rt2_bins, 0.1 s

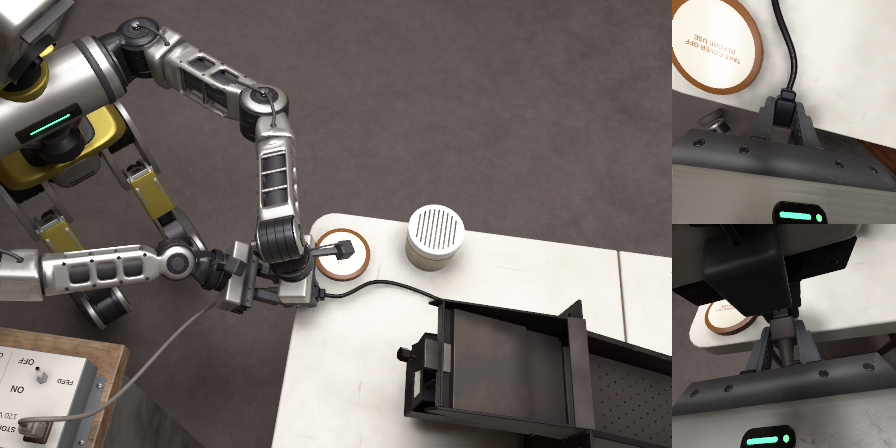R 586 182 27, 58 66 -48, 75 -66 0, 29. L 611 210 28, 14 16 -98, 76 -65 0, 24. Camera 938 -17 1041, -36 30 -88, 60 80 3

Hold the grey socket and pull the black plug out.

0 128 128 128 128 128 128 211 130 131 128 128 128 128 255
